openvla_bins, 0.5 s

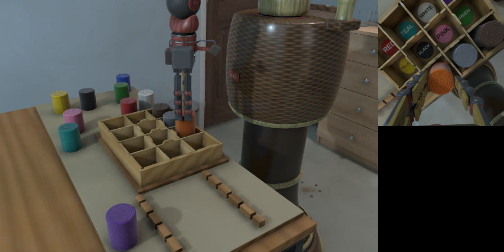R -12 -49 890, 1 89 46, 10 -45 88, 54. Base. Camera 1257, 0 -89 -45

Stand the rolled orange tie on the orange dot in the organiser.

128 151 140 128 128 128 96 128 128 128
